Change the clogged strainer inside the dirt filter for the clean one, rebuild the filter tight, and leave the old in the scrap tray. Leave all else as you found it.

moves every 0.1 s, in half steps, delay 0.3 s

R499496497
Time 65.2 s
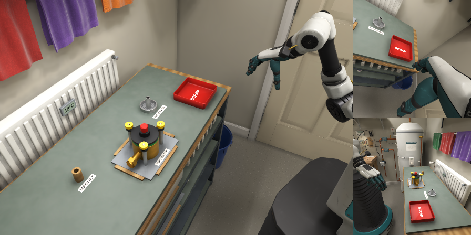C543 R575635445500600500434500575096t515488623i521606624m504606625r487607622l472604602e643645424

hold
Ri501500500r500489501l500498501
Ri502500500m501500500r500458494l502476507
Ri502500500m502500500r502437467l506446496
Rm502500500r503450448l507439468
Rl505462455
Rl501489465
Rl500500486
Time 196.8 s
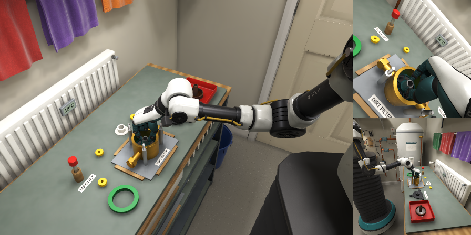C543 R474670405496600499401497513008t515530624i515562626m507545563r490542556l478542551e578630388

R501476498t500495500m500498506r501497503l501497503
R501472498t500497500m500499504r500498506l501498505
R502472497i500501500m500500506r500499504
R500480496m500500506r500500503l500500502
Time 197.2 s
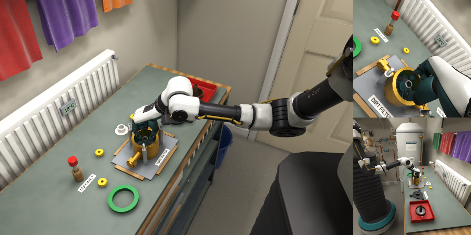C543 R474668405496600499401497514016t515525624i515568626m507545565r490541558l478540552e578630389

Rr500500502l500500502
Rr500500502
Rm499500501r500500502
Rr500500502l501500502
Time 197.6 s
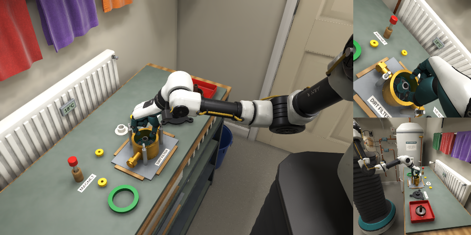C543 R474664405496600498401497514017t515524624i515569626m507544573r490540563l478539557e578629390

R500494500t500499500i500502500m500500501r500500502
R500486500r500500502
R501476498l500500501
R501470498t500499500
R501466498
R501464498
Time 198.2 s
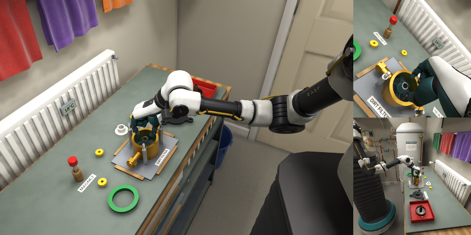C543 R474662405496600498401497514019t515524624i515571626m506544574r490540566l479539559e578628391

R491466504500502500500
R476472519500508500500
R453482543501514498500
R431496567500520496500
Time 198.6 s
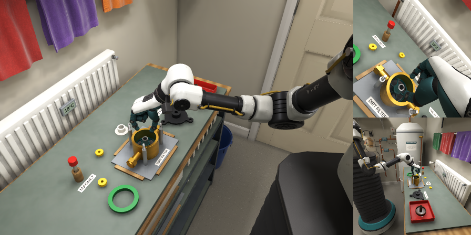C543 R474656405496600499401497514019t515523624i515571626m507544574r490540566l479539559e577626394

R418512578500522496500
R416524577502524497500
R425536570504522497500
R439546557503518499500
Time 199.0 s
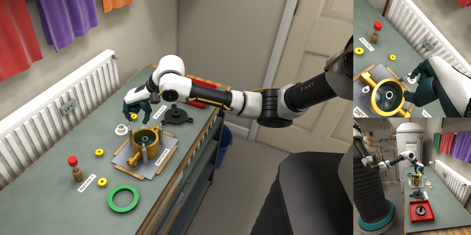C543 R462655417498600498403499526019t515523624i515571626m507544574r490540566l479539559e562624392

R457554540503514499500
R479556521
R494554506
R503546499
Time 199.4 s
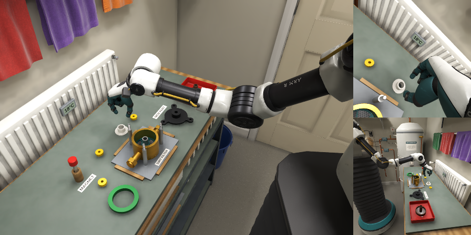C543 R450663428500600499407501537019t515523624i515571626m507544574r490540566l479539559e544618386

R504532497
R503516499
hold
hold
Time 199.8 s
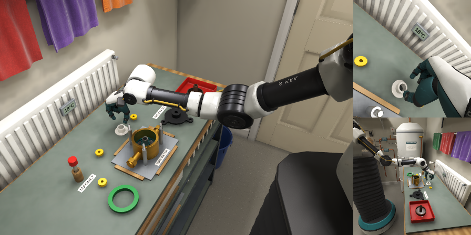C543 R448674430500600499408501539019t515523624i515571626m507544574r490540566l479539559e541617384

R502496497
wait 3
R504494497
hold
hold
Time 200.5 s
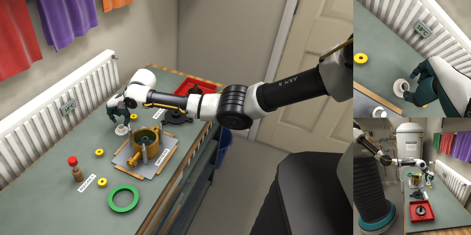C543 R448675430500600500408500539019t515523624i515571626m507544574r490540566l479539559e541617384

hold
R502502497
R502508497
R503516495
R504520497
R502520497
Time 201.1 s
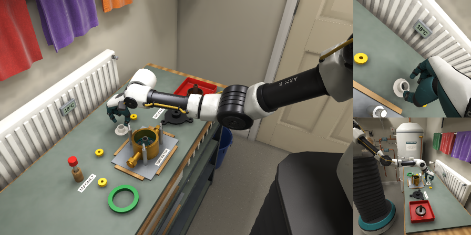C543 R448676430500600500408500539019t515523624i515571626m507544574r490540566l479539559e541617383

R501514498
R501508498
R503504499
hold
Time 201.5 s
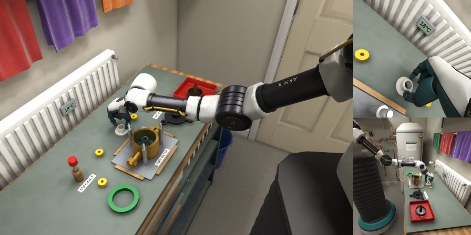C543 R448681430500600500408500539019t515523624i515571626m507544574r490540566l479539559e539617382

hold
hold
Rt500505500i500494500
hold
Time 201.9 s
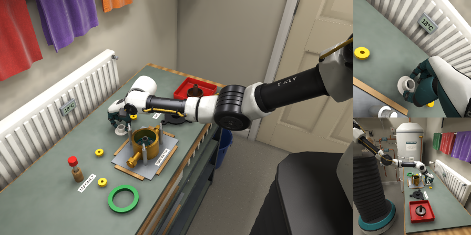C543 R448682430500600500408500539019t515523624i515571626m507544574r490540566l479539559e539616382

Ri500494500
Rt500501500i500496499
Rt501507498i501491497m500500498r500500499l500500499
Rt501513497i502487496m500500497r500500497l501500497
R502492497t501515496i502486496m500500497
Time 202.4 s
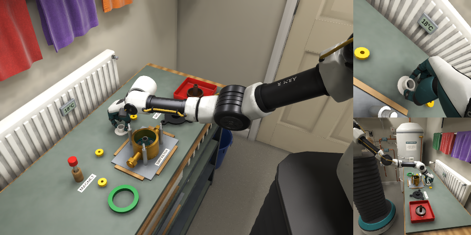C543 R448682430500600500408500539015t515526625i515567626m507544574r490540566l479539559e539616382

R502484497t501515496m500500497r500500497l501501497
R504472497m500500497r500500497l501501497
R503460499m500500497r500500497
R503444499m500500497r500500497l500500498
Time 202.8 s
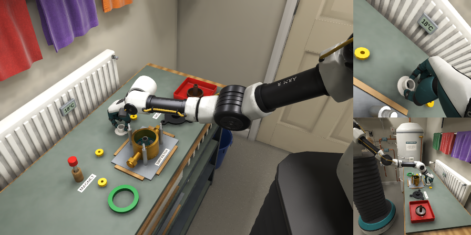C543 R448680430500600500408500539013t515527624i516565625m507544570r490540562l479539556e539617382

R501428498
R502418497m500500497r500501497l500500498
R502414497
R510416490500498500500m500500497l500501498
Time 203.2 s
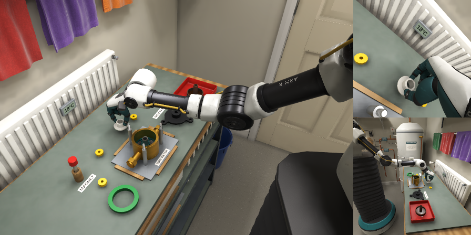C543 R448670430500600500408500539013t515527624i516566625m507544567r490540559l479540553e542618384

R525424475500494500500
R548440454500486500500m500501498r499501499
R571456430500480500500
R587478413500474500500
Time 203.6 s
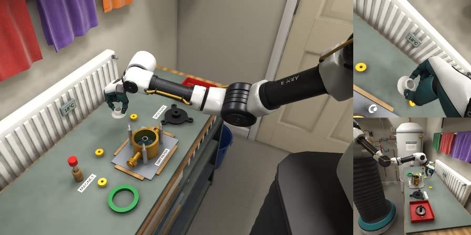C543 R450656428500600500407500538013t515527624i516566625m507544564r491541557l479541551e546618388

R593500405498472499500r500502499l500501500
R583524416498476499500
R562548434498482499500
R538556457498488499500
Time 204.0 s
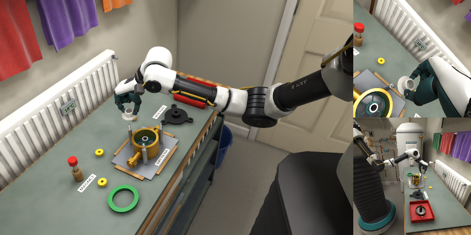C543 R465651413499600501403499523013t515527624i516566625m507545563r490542556l478541551e565625392

R518548480
R504530493
R500514500
hold
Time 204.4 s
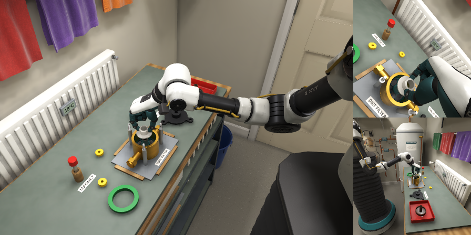C543 R474661404500600500401500514013t515527624i516566625m507545563r490543556l478542551e576629390

hold
hold
R499500497
R498504499
R498506499
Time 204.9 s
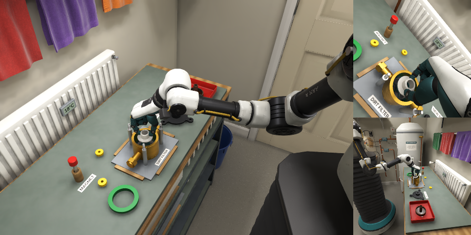C543 R474663404500600500401500514013t515527624i516566625m507545563r490543556l478542551e576629389

hold
R501502498
hold
R501500498
